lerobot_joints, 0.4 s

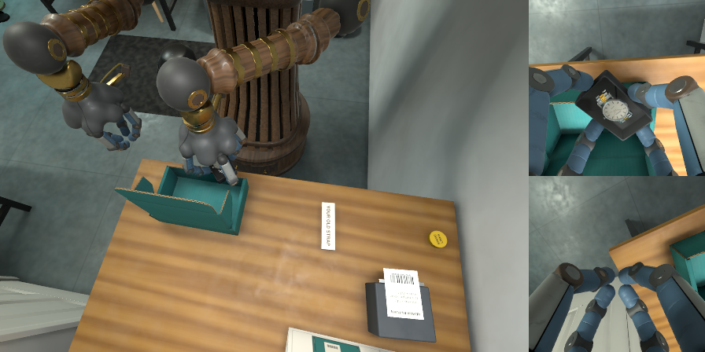R joints 11 9 -15 106 3 -113 -15, 586 -221 938, 1 0 -100, 94 34 1, 15, tips 0 -17 179, 17 0 179, 0 17 179, -17 0 179. L joints 25 26 -61 94 22 -106 -8, 613 49 924, 0 1 -100, -67 74 1, 51, tips 0 33 178, 53 0 178, 0 -38 178, -52 0 178. Torso joints 551. Base. Camera 881 234 1531, -38 -10 -92, -17 98 -4
{"right_j1.pos": 11.3, "right_j2.pos": 8.7, "right_j3.pos": -15.2, "right_j4.pos": 105.5, "right_j5.pos": 2.5, "right_j6.pos": -113.4, "right_j7.pos": -14.9, "right_grip.pos": 8, "right_thumb_x.pos": 0.0, "right_thumb_y.pos": -17.4, "right_thumb_z.pos": 179.1, "right_index_x.pos": 16.9, "right_index_y.pos": -0.1, "right_index_z.pos": 178.6, "right_middle_x.pos": -0.2, "right_middle_y.pos": 17.1, "right_middle_z.pos": 179.4, "right_ring_x.pos": -16.7, "right_ring_y.pos": -0.2, "right_ring_z.pos": 178.6, "left_j1.pos": 24.6, "left_j2.pos": 25.6, "left_j3.pos": -60.7, "left_j4.pos": 93.8, "left_j5.pos": 22.5, "left_j6.pos": -106.1, "left_j7.pos": -8.1, "left_grip.pos": 26, "left_thumb_x.pos": 0.0, "left_thumb_y.pos": 32.5, "left_thumb_z.pos": 178.3, "left_index_x.pos": 52.6, "left_index_y.pos": -0.2, "left_index_z.pos": 178.0, "left_middle_x.pos": 0.1, "left_middle_y.pos": -38.2, "left_middle_z.pos": 178.2, "left_ring_x.pos": -52.4, "left_ring_y.pos": -0.4, "left_ring_z.pos": 178.2, "t1.pos": 551.1, "forward.pos": 0.0, "left.pos": 0.0, "turn_left.pos": 0.0}

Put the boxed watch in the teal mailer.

{"right_j1.pos": 11.3, "right_j2.pos": 8.7, "right_j3.pos": -15.1, "right_j4.pos": 105.5, "right_j5.pos": 2.6, "right_j6.pos": -113.4, "right_j7.pos": -14.9, "right_grip.pos": 8, "right_thumb_x.pos": 0.0, "right_thumb_y.pos": -17.6, "right_thumb_z.pos": 178.9, "right_index_x.pos": 17.3, "right_index_y.pos": 0.1, "right_index_z.pos": 179.3, "right_middle_x.pos": -0.2, "right_middle_y.pos": 17.0, "right_middle_z.pos": 179.4, "right_ring_x.pos": -17.2, "right_ring_y.pos": -0.2, "right_ring_z.pos": 178.8, "left_j1.pos": 12.1, "left_j2.pos": 34.6, "left_j3.pos": -54.8, "left_j4.pos": 78.7, "left_j5.pos": 27.8, "left_j6.pos": -99.0, "left_j7.pos": -3.3, "left_grip.pos": 19, "left_thumb_x.pos": 0.0, "left_thumb_y.pos": 25.6, "left_thumb_z.pos": 175.4, "left_index_x.pos": 42.7, "left_index_y.pos": -0.2, "left_index_z.pos": 175.6, "left_middle_x.pos": 0.1, "left_middle_y.pos": -27.5, "left_middle_z.pos": 174.3, "left_ring_x.pos": -42.3, "left_ring_y.pos": -0.4, "left_ring_z.pos": 175.8, "t1.pos": 551.2, "forward.pos": 0.0, "left.pos": 0.0, "turn_left.pos": 0.0}
